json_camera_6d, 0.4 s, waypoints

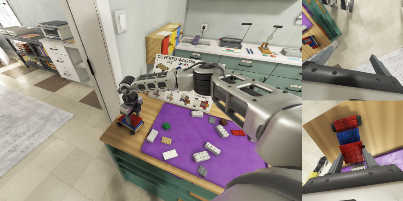R -91 93 614, 0 74 67, 55 -56 62, 56. L -395 42 160, 0 74 67, -91 27 -30, 110. Base. Head -24 42. Camera 561, 0 -74 -67
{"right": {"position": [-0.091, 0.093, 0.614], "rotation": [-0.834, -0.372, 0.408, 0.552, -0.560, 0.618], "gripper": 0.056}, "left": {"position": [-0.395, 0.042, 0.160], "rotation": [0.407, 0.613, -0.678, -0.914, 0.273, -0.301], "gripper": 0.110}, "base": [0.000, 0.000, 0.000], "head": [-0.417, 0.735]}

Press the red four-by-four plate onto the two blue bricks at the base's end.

{"right": {"position": [-0.092, 0.098, 0.619], "rotation": [-0.834, -0.377, 0.403, 0.552, -0.557, 0.621], "gripper": 0.046}, "left": {"position": [-0.395, 0.042, 0.160], "rotation": [0.407, 0.613, -0.678, -0.914, 0.273, -0.301], "gripper": 0.110}, "base": [0.000, 0.000, 0.000], "head": [-0.417, 0.734]}
